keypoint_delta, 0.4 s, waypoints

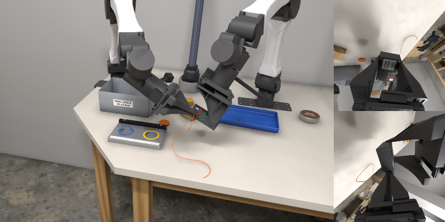R 82 356 632, 81 50 -30, 55 -83 10, 2. L 147 385 648, -46 88 -14, -18 -24 -95, 49. Camera 483, 2 49 87, 100 -4 0

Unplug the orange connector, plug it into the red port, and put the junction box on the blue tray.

R488486475490483461486492463 L508514528514524556518495539
